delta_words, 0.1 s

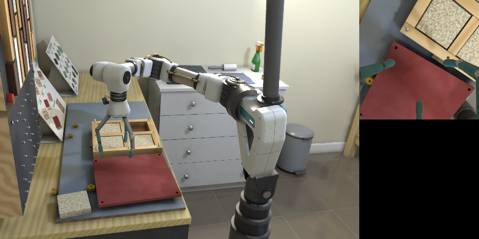R -184 681 1150, 0 100 0, 96 -1 30, 120, tips 0 -66 200, 57 33 199, -58 34 200. Base. Camera 784, 3 43 90, 100 -7 0

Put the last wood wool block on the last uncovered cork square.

R left 31 near 73 ccw 1 open 1t500501500i500500500m500500500 B500500500
